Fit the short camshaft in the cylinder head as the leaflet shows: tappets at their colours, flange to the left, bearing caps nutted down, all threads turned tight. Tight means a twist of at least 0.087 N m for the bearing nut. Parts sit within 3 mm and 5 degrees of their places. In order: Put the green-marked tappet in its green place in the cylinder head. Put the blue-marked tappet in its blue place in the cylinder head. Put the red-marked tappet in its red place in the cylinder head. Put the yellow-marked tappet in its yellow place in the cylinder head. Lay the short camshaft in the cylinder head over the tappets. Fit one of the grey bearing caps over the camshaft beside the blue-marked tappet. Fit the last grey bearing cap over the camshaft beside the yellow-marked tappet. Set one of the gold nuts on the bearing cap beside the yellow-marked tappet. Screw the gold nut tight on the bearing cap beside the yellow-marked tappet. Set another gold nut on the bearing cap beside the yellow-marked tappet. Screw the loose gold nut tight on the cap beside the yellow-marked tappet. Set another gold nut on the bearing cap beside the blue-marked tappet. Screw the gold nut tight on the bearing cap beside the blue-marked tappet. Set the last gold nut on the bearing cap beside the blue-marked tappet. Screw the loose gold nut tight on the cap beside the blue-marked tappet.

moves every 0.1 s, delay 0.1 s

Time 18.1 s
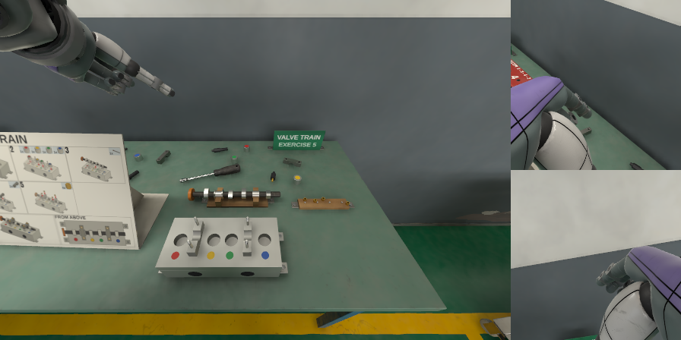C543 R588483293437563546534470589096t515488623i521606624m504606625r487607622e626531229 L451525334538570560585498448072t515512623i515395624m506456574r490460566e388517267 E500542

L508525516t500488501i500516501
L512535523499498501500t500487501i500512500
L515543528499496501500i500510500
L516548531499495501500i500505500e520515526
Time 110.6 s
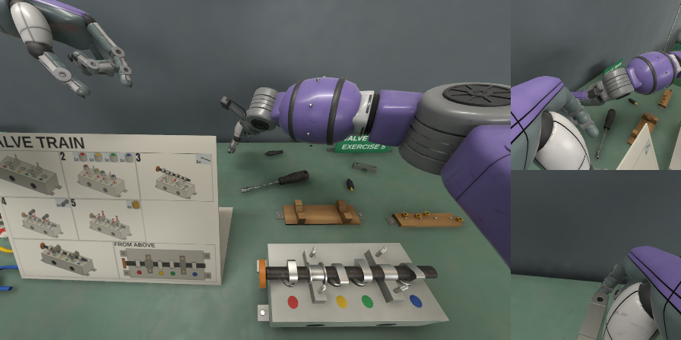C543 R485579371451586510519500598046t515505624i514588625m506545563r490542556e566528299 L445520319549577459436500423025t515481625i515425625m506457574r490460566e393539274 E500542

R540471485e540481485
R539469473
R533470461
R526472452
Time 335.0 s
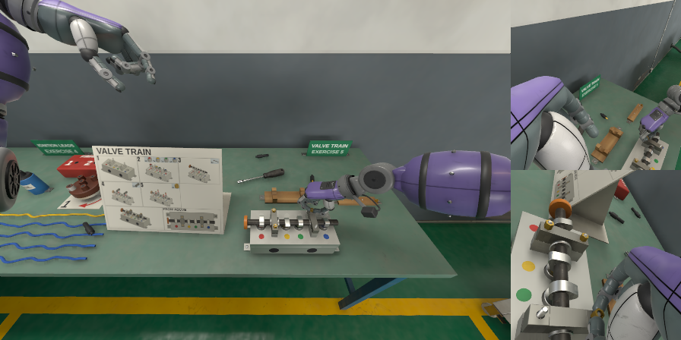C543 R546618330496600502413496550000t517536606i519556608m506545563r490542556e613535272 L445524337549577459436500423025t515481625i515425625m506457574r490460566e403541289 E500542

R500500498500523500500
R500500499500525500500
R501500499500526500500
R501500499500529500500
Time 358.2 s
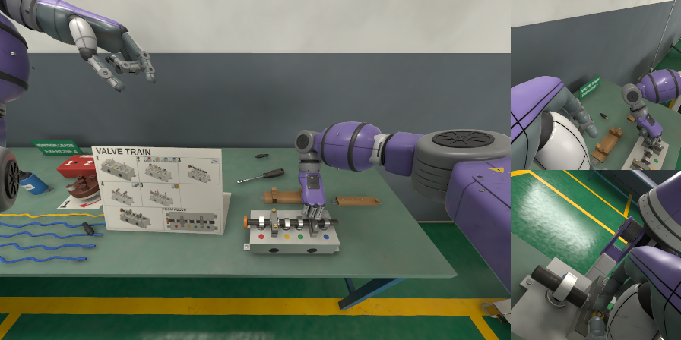C543 R545618328500600495499495400000t517536606i519556608m507544573r490540565e577545300 L445523337549577459436500423025t515481625i515425625m506457574r490460566e403541289 E500542

R500500501500517500500t501508496i502490495m500500497r500500497
R500500501500530500500m500500497e517499493
R500500501500539500500m500500497r500500497
R500500502500546500500m500500497r500501497
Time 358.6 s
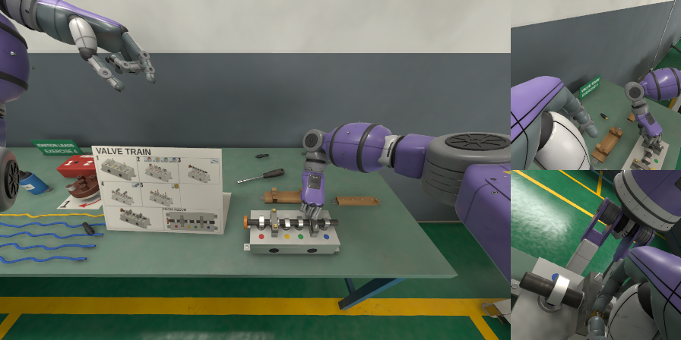C543 R545618328499600495477495403000t517536606i519555608m507544569r490540561e581545298 L445523337549577459436500423025t515481625i515425625m506457574r490460566e403541289 E500542

R501500502500550500500e539500477
R501500502500552500500m500500497r500501498
R501500502500551500500
R502500501500552501500m500501498r500501498e539493466
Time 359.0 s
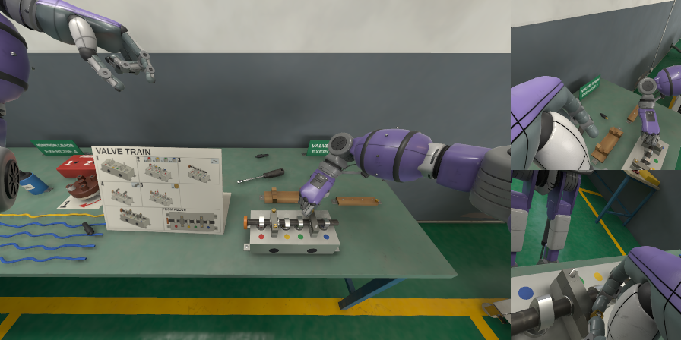C543 R545618329497600497417496445000t517536606i519555608m507544565r490541558e595544290 L445523337549577459436500423025t515481625i515425625m506457574r490460566e403541289 E500542

R502500501501551501500
R502500501501551500500
R502500500500550500500e525485472
R502500500500542501500
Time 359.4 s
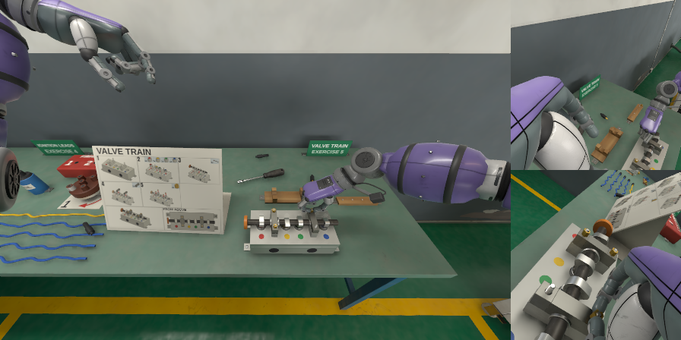C543 R545618330497600501401497512000t517536606i519555608m507545563r490542556e609541277 L445524337549577459436500423025t515481625i515425625m506457574r490460566e403541289 E500542

R501500500501532501500
R501500500501525501500
R501500499500522501500
R501500499500522500500
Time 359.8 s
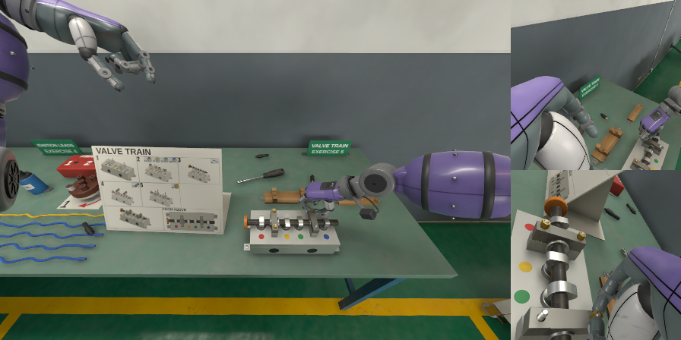C543 R546618329497600503416496553000t517536606i519555608m507545563r490542556e613535271 L445523337549577459436500423025t515481625i515425625m506457574r490460566e403541289 E500542

R500500499499523500500
R500500499500525500500
R501500499500526500500
R501500499500529500500
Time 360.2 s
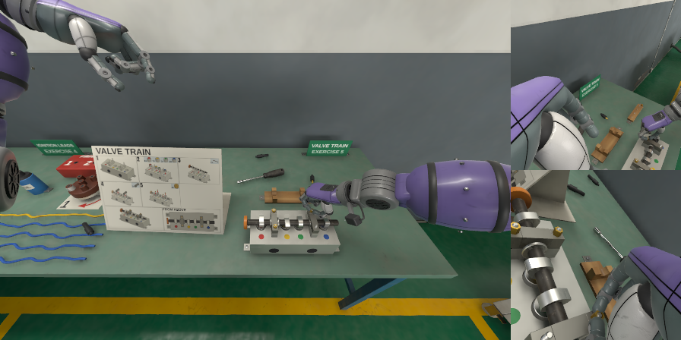C543 R546618329498600503437496578000t517536606i519555608m507545563r490542556e615536269 L445523337549577459436500423025t515481625i515425625m506457574r490460566e403541289 E500542

R501500499500538500500
R501500499501546500500e490519511
R501500499501551500500
R500500499501552499500
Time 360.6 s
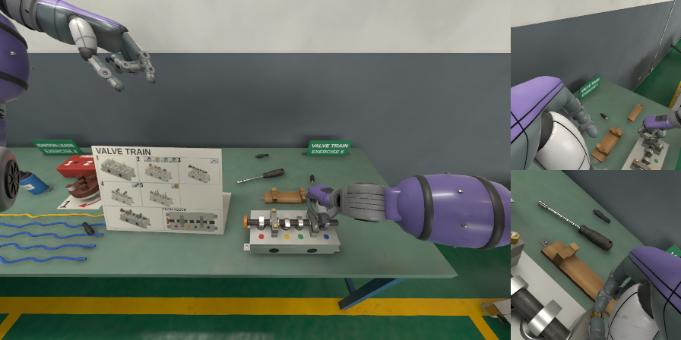C543 R546618329499600504488495599000t517536606i519555608m507545563r490542556e614544269 L445523337549577459436500423025t515481625i515425625m506457574r490460566e403541289 E500542

R500500499500551499500e468519534
R499499498500551499500
R499499499500549499500
R499499499499545499500e465518525
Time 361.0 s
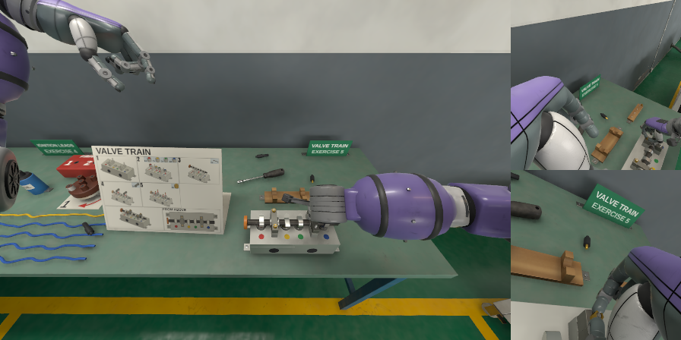C543 R546618328502600505555495583000t517535606i519555608m507545563r490542556e603551281 L445523337548577459436500423025t515481625i515425625m506457574r490460566e403541289 E500542

R499499499499536499500
R499499499499525499500e480504514
R499499499499513499500
R499499500499505500500
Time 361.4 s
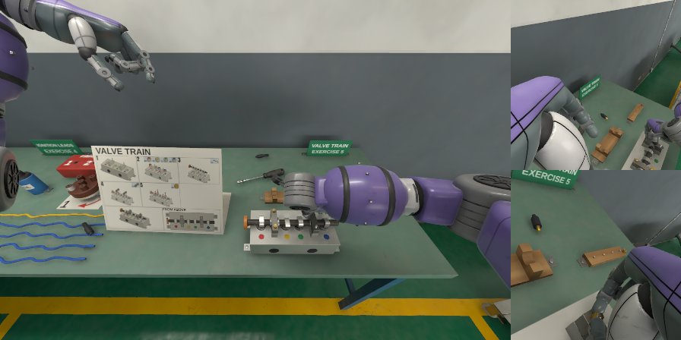C543 R546618328504600503585495553000t517535606i519555608m507545563r490542556e592557288 L445523337549577459436500423025t515481625i515425625m506457574r490460566e403541289 E500542

Rt503508496i501492495m500500499r500501500
R499499500500500500500i501493495
Rt502505498i501495497
R499499500500497500500t500501499i501499499m500500501r500499500
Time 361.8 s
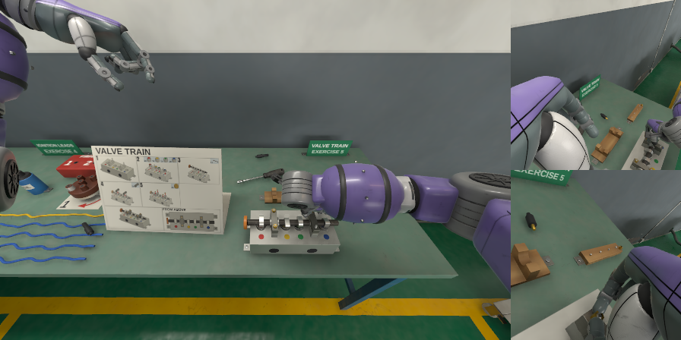C543 R546618328504600503587495549000t517535606i519555608m507545563r490543556e591557289 L445523337549577459436500423025t515481625i515425625m506457574r490460566e403541289 E500542

R499499500500494500500t499499500i501500500m500500501
R500499500500487500500t499498500i500501500
R500500501499478500500t500497500i500501499
R500500500499467500500t500497500i500502499e524484486
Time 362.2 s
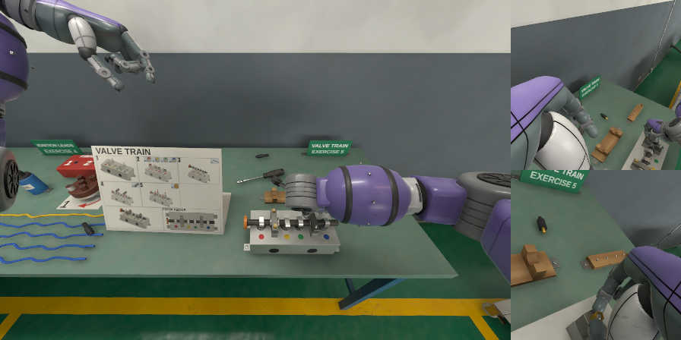C543 R546618328504600503580495560002t517533606i519557609m507545563r490542556e593556288 L445523337549577459436500423025t515481625i515425625m506457574r490460566e403541289 E500542

R501500500500458500500t500494501i499508499m500499503r500499502
R501499500500453500500t500497500i498509499m500499506r500499505
R501501500500450500500t501499500i499505500r500498506e536481468
R501500501500449501500m499500506r500499506
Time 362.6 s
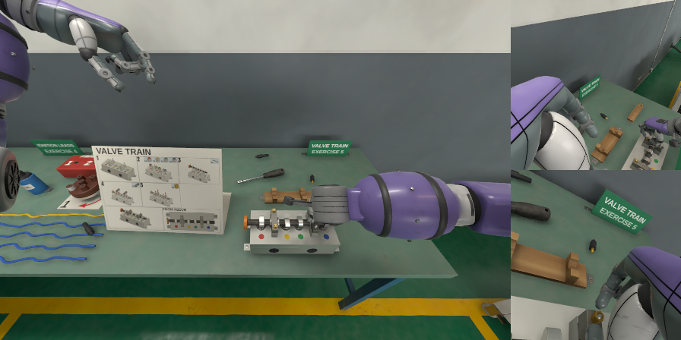C543 R546618329502600504533495594011t517528606i518565607m507544568r490541559e604550281 L445523337549577459436500423025t515481625i515425625m506457574r490460566e403541289 E500542

R501500501500449501500m499500505r500500505
R500499501500450501500t500501500i500499500
R500500501499454501500m500500502r500500502e510479488
R500500502500463501500r500500501
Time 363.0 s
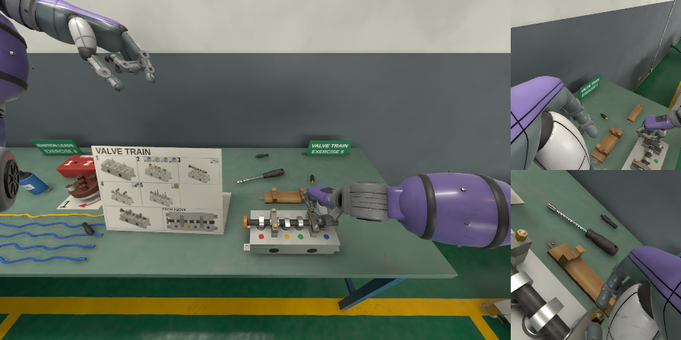C543 R546618329499600504463496593010t518530606i518565608m506544573r490540565e615542269 L445523337549577459436500423025t515481625i515425625m506457574r490460566e403541289 E500542

R500499502500472501500m500500501
R500500501500476501500
R500499501500477500500
R500500501500478500500e491484512
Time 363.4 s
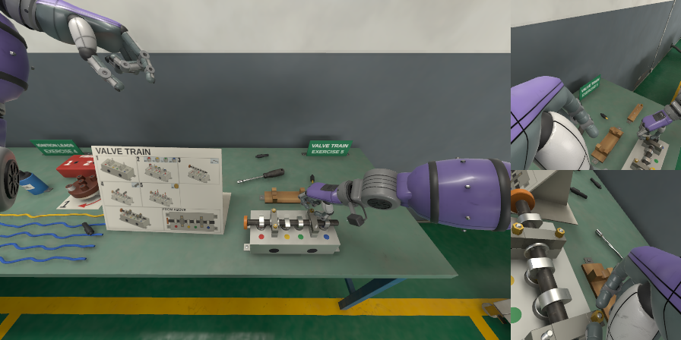C543 R546618329497600503429495570009t517530606i518564608m506544574r490540566e615534269 L445523337549577459436500423025t515481625i515425625m506457574r490460566e403541289 E500542

R500500502500480500500e496500506
R499501501500480500500
R499501499499480500500e502523498
R499498500500478500500
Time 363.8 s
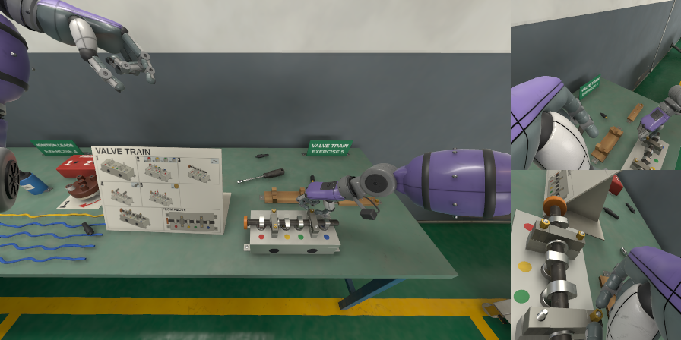C543 R545618329496600502412496547009t517530606i518564608m506544574r490540566e613533272 L445523337549577459436500423025t515481625i515425625m506457574r490460566e403541289 E500542

R500500499500469500500e494525505
R499500500500457500500
R498501499500451501500
R497501500500450501500e470510533
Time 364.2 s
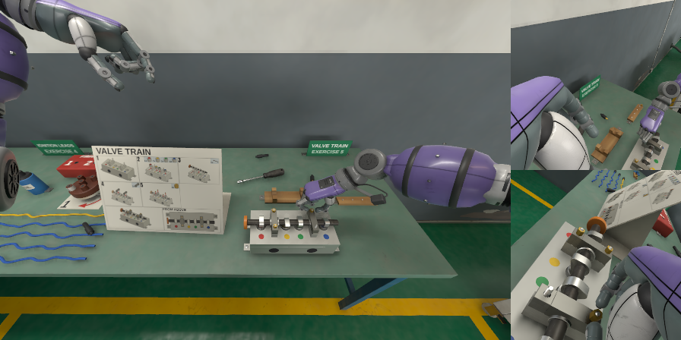C543 R545618329496600500401496510009t517530606i518564608m506544574r490540566e610542275 L445523337549577459436500423025t515481625i515425625m506457574r490460566e403541289 E500542

R498500499500449500500
R499499500500449499500
R499500499500449499500e459502531
R500501499500449499500
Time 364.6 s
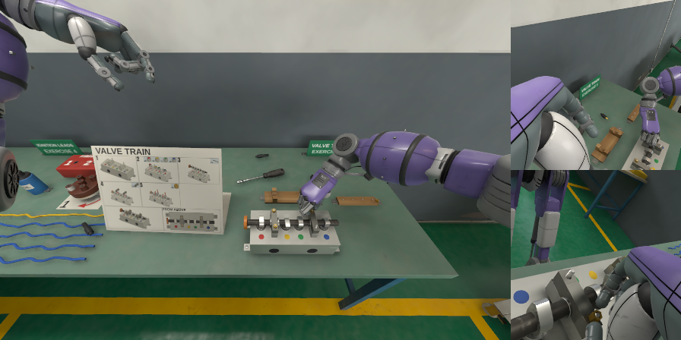C543 R544617329496600497423495436009t517530606i518564608m506544574r490540566e598546287 L445523337548577459436500423025t515481625i515425625m506457574r490460566e403541289 E500542

R500500499501451499500e461494524
R500501499500453499500
R501500500501461498500
R501501499500471498500
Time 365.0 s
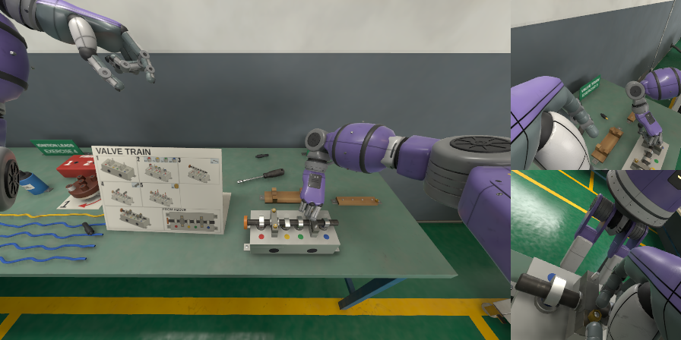C543 R544618328498600495479495402009t517530606i518564608m506544574r490540566e582545297 L445523337549577459436500423025t515481625i515425625m506457574r490460566e403541289 E500542

R501500500500484499500
hold
hold
hold
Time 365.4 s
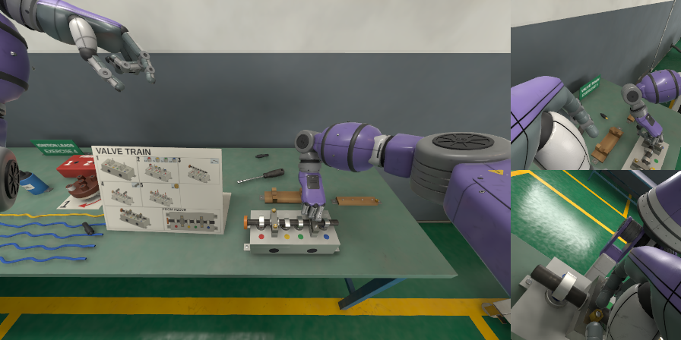C543 R545618328500600495499495400009t517530606i518564608m506544574r490540566e577545299 L445523337549577459436500423025t515481625i515425625m506457574r490460566e403541289 E500542

Rt500504500i500495500
hold
Rt500504500i500495500
Ri501495500
Rt500502500i501495500
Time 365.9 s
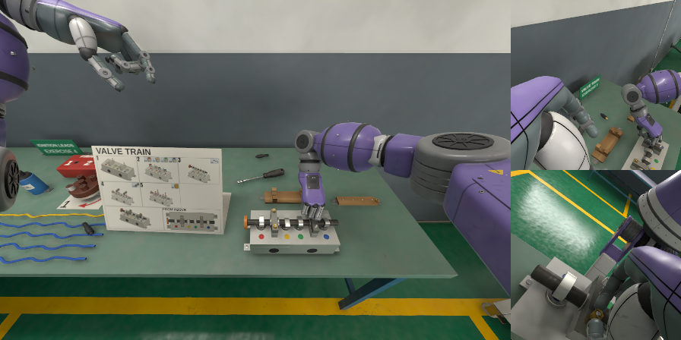C543 R545618328500600495499495400003t518534606i518560608m506544574r490540566e577545299 L445523337549577459436500423025t515481625i515425625m506457574r490460566e403541289 E500542

Ri501495500
Rt500498500i500499499
Rt500501498i500496497m500500499r500500499
Rt501506496i501493495m500500497r500500497
Ri502492495
R500500501501504500500t501506497i502492495m500500497r500500497e501496500
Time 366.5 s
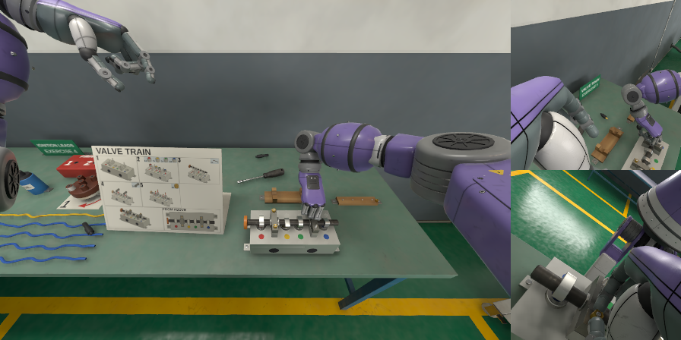C543 R545618328500600495499495400000t517535605i519557608m506544572r490540564e577545299 L445523337549577459436500423025t515481625i515425625m506457574r490460566e403541289 E500542

R500500501501512500500t501506497i502491495m500500497r500500497e506497498
R501499501500523500500t501507497i501490495m500500497
R501499501500535500500m500500497r500500497
R501499502500544500500t501508497m500500497r500501497e531501484
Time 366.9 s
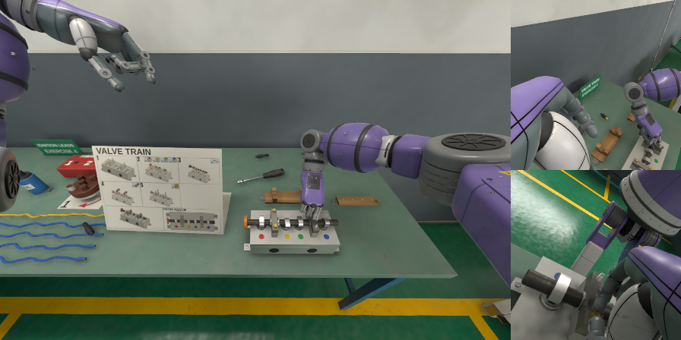C543 R545618328499600496476496403000t518536605i519556608m506544569r490540561e580545298 L445523337549577459436500423025t515481625i515425625m506457574r490460566e403541289 E500542

R501499502500548500500m500500497
R501500502500550501500m500500497r500501498e539498475
R501500501500551501500
R502499501500552501500m500501498r500501498
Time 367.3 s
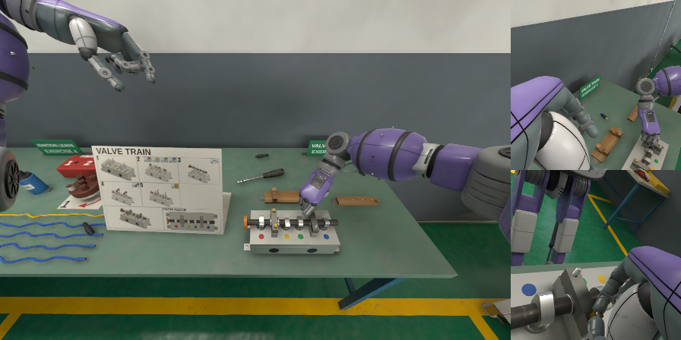C543 R545618329497600497421496439000t518536605i519556608m506544565r490541558e593545291 L445523337549577459436500423025t515481625i515425625m506457574r490460566e403541289 E500542

R502500501500551500500e537492466
R502500501500550500500
R502500500501549500500
R502500500501546501500e520483476
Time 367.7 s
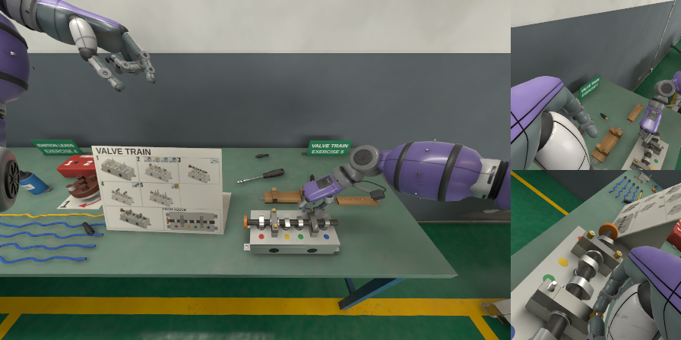C543 R545618329497600500400497506000t518536606i519556608m506545563r490542556e608542278 L445523337549577459436500423025t515481625i515425625m506457574r490460566e403541289 E500542

R502500500501536501500
R501500500500528501500
R501500499500524500500
R501500499500523500500e504495495
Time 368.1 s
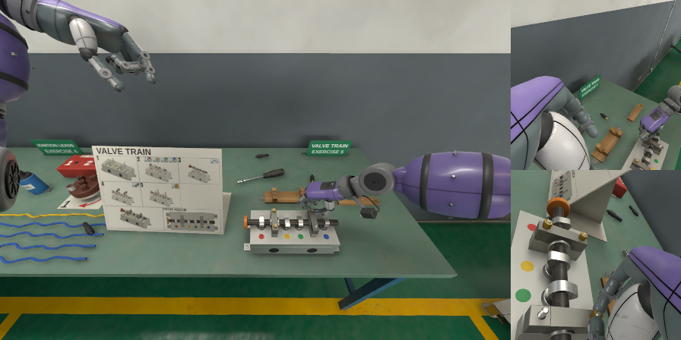C543 R546618329497600502415496552000t518536606i519556608m506545563r490542556e614536271 L445523337549577459436500423025t515481625i515425625m506457574r490460566e403541289 E500542

R500500499500524500500
R500500499500526500500
R500500499500527500500
R500500499500530500500
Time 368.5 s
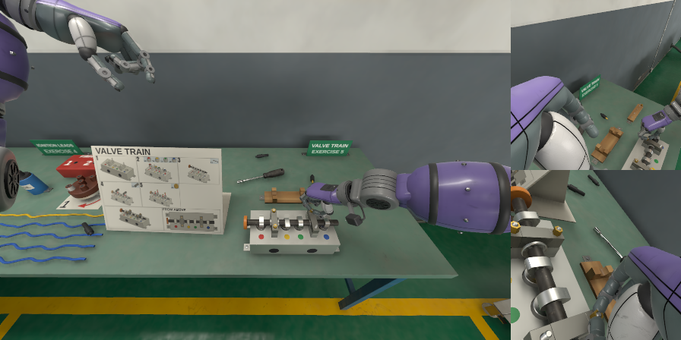C543 R546618329498600503437496578000t517536606i519556608m506545563r490542556e615537268 L445523337549577459436500423025t515481625i515425625m506457574r490460566e403541289 E500542

R500500499500538500500
R500500499501546500500e490519511
R500500499501551500500
R500500499500551499500
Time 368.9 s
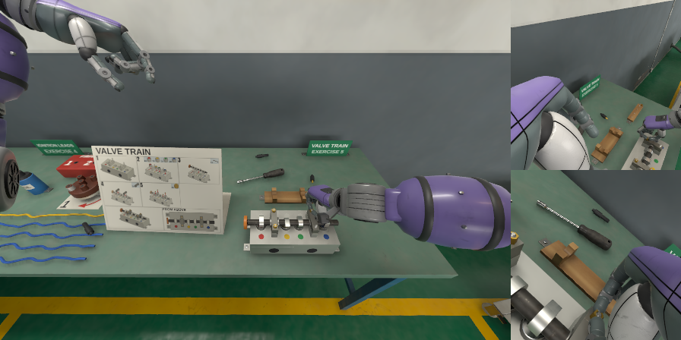C543 R546618329499600505487495599000t517536606i519556608m506545563r490542556e614545268 L445523337549577459436500423025t515481625i515425625m506457574r490460566e403541289 E500542

R499500499500552499500e467520535
R499499499500551499500
R499499499500550499500
R499499499499544499500e465518525
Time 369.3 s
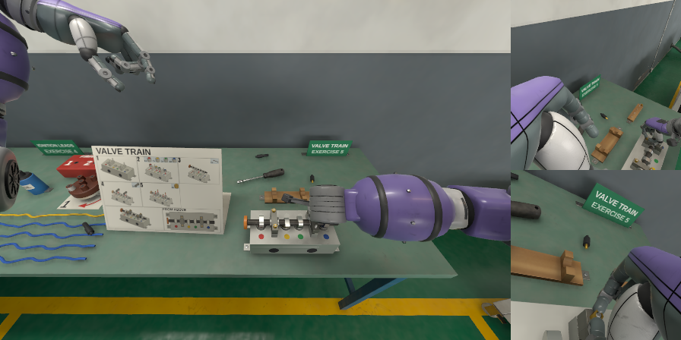C543 R546618328502600505555495583000t517535606i519555608m506545563r490542556e603553280 L445523337548577459436500423025t515481625i515425625m506457574r490460566e403541289 E500542

R499499499499536499500
R499499500499526499500e478504515
R499499500499513499500
R499499500499505499500
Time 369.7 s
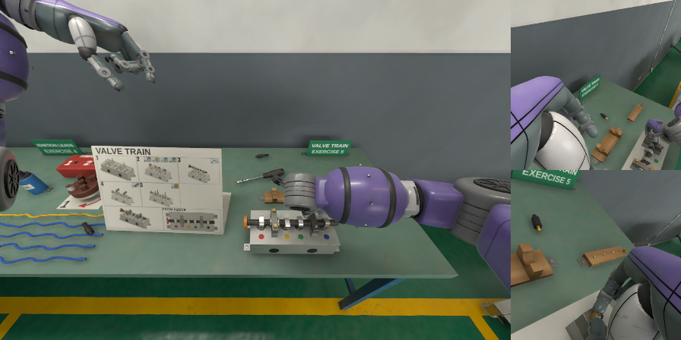C543 R546618328504600503586495551000t517535606i519555608m506545563r490542556e592558288 L445523337548577459436500423025t515481625i515425625m506457574r490460566e403541289 E500542

hold
hold
R499499501499498499500t501506497i501494496r500501500
R499499501499495500500t500501499i500498499r500501500
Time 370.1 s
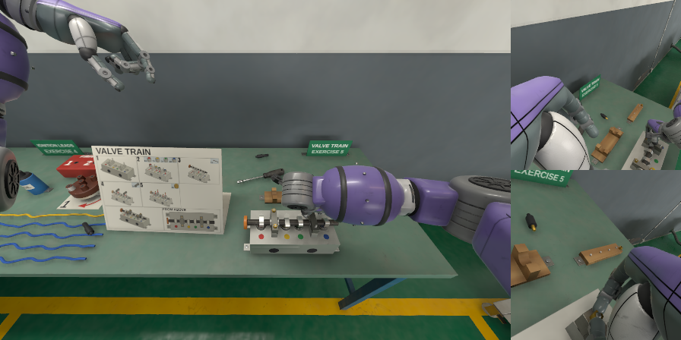C543 R546618328504600504587495549000t517535606i519555608m506545563r490542556e591558289 L445523337549577459436500423025t515481625i515425625m506457574r490460566e403541289 E500542

R500499501499488500500t500499500i500501500r500499500
R500499501498480499500t500498500i500502500r500499500
R500499501499469499500t500498500i500502500e521485489
R500500501499460500500t500497500i500502500
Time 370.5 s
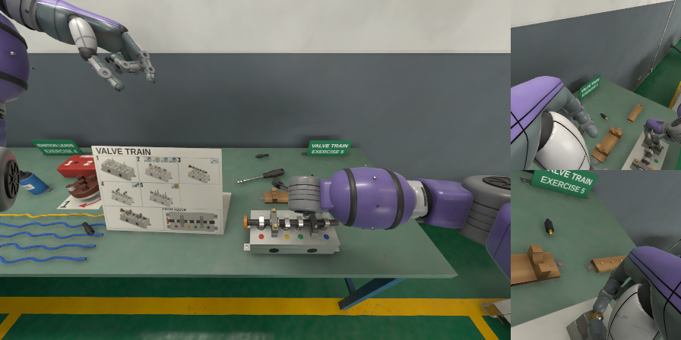C543 R546618328504600504578495562002t517534606i518557609m506545563r490542556e594556287 L445523337549577459436500423025t515481625i515425625m506457574r490460566e403541289 E500542

R501500500499453500500t500494501i499507500m500499503r500499502
R501500500499450500500m500499506r500499505
R501500500500450500500t501498500i499505499m500499507r500500507e532480467
R500500501500449501500t501501499i500501499m500500506r500499506
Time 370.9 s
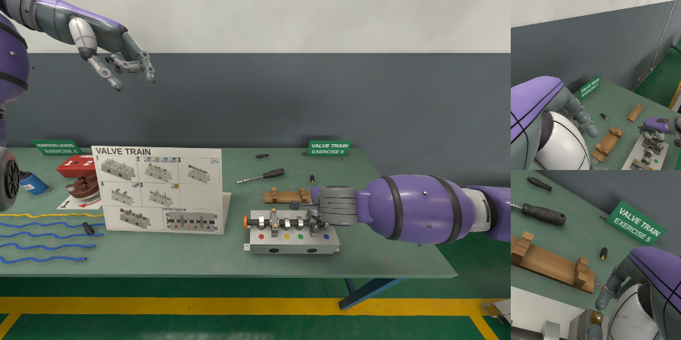C543 R546618329502600505519495598011t517528607i518564609m506544567r490541559e607550277 L445523337549577459436500423025t515481625i515425625m506457574r490460566e403541289 E500542

R500500501499450501500m500500505r500499505
R500501500499451500500t500501500m500500502e513480485
R500499501500460501500m500500502r500500502
R500499502500468501500
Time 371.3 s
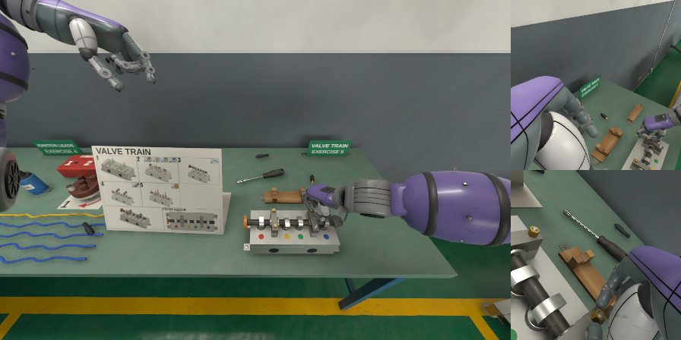C543 R546618329499600504452496588009t517529606i518564608m506543573r490540565e615541268 L445523337549577459436500423025t515481625i515425625m506457574r490460566e403541289 E500542

R500499502500474501500
R499500501500476501500
R500500501500477500500
R501499502500479500500e496498506
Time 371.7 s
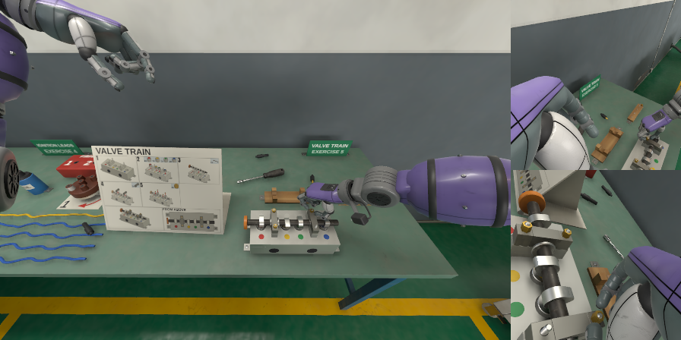C543 R545618329496600503423495564009t517529606i518564608m506543574r490540566e614534270 L445523337549577459436500423025t515481625i515425625m506457574r490460566e403541289 E500542

R499500501500479500500
R499501499500478500500e501524497
R499500499500475500500
R500500499499466500500
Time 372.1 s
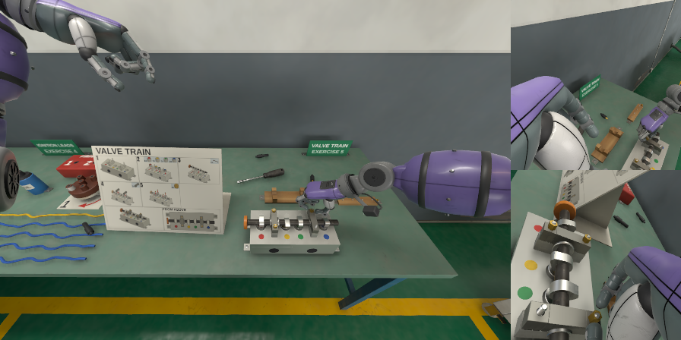C543 R545618329496600502408496538009t517529606i518564608m506543574r490540566e613537272 L445523337549577459436500423025t515481625i515425625m506457574r490460566e403541289 E500542

R498500500499456500500
R497500500500450501500
R498500500500449501500
R499500499500450500500e464505534
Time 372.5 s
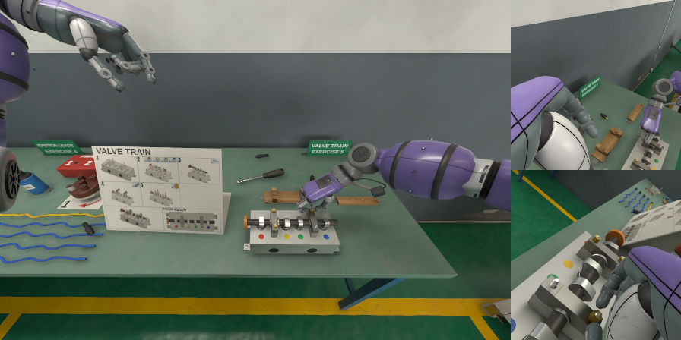C543 R545618329495600499403495478009t517529606i518564608m506543574r490540566e607544279 L445523337549577459436500423025t515481625i515425625m506457574r490460566e403541289 E500542

R499499499500450499500
R499500499501449499500
R499501499500450499500e460500527
R500501499500451499500e461494524
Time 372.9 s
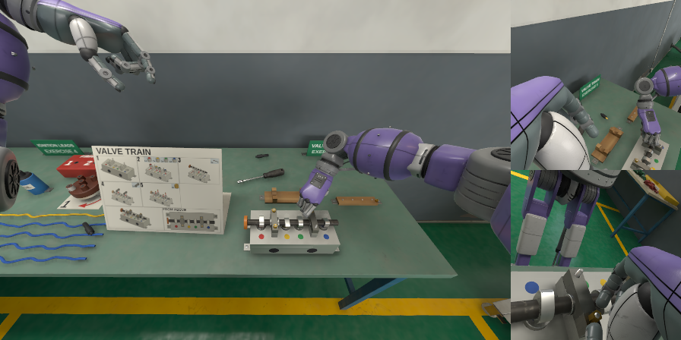C543 R544618329496600497440495420009t517529606i518564608m506543574r490540566e592547291 L445523337548577459436500423025t515481625i515425625m506457574r490460566e403541289 E500542

R501500500500455499500
R501499500501464499500
R501501499500476499500
R501501500500488499500
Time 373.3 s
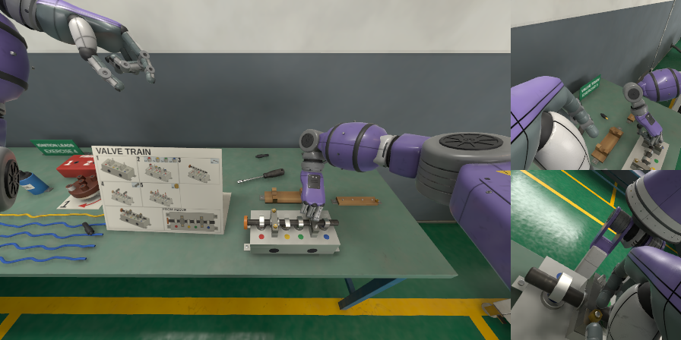C543 R545618328499600495493495400009t517529606i518564608m506543574r490540566e579545299 L445523337549577459436500423025t515481625i515425625m506457574r490460566e403541289 E500542

R501501500500496499500
R500500500
hold
Rt500504500i500496500
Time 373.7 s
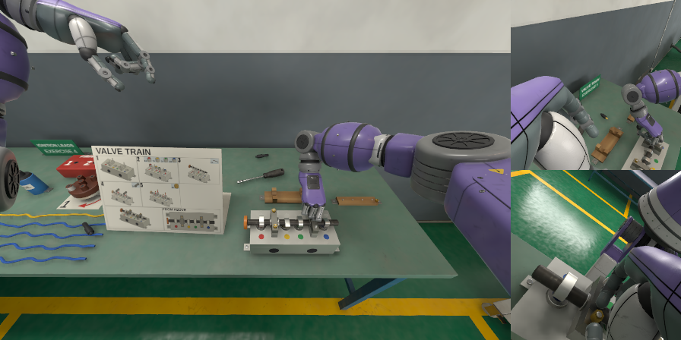C543 R545618328500600495499495400009t517529606i518564608m506543574r490540566e577545300 L445523337549577459436500423025t515481625i515425625m506457574r490460566e403541289 E500542

Rt500505500i500495500
Ri500495500
Ri500495500
Ri500495500
